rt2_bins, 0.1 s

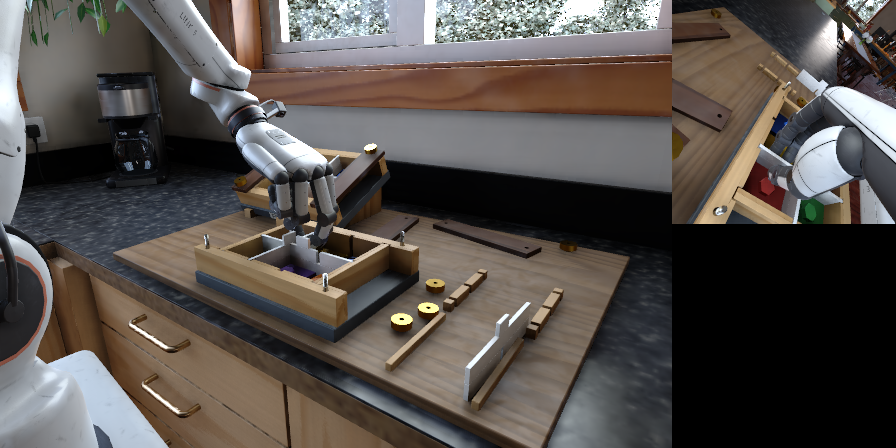R 520 145 74, 1 -8 -100, 14 -99 8, 12, tips 21 50 177, 34 83 178, 9 83 179, -14 57 88, -31 57 80. Base. Camera 76 -392 334, 65 68 -33, 72 -70 -3

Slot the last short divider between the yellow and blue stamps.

0 128 127 133 128 128 128 232 128 128 128 128 128 128 128 128 128 128 127 129 128 128 128 128 128 128
